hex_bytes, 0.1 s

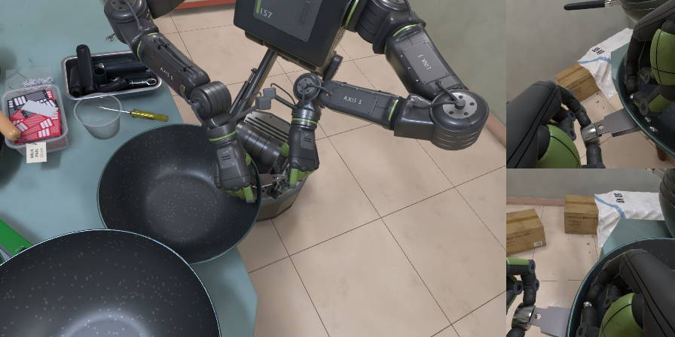R 106 655 364, 49 87 0, 2 -1 -100, 0, tips 18 35 106, 19 56 108, 6 44 68, -10 41 60, -21 40 55. L 169 665 397, -26 92 -30, -18 25 95, 12, tips 17 -28 107, 17 -65 108, 6 -45 64, -10 -43 56, -22 -42 51. Camera 750, 13 83 54, 99 -16 0

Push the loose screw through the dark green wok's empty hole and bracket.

7F07FB7FA84285D865FE8800800800800800800800800800800800800800800800800800800800800800FFF800800800800800800800800800800800800800800800
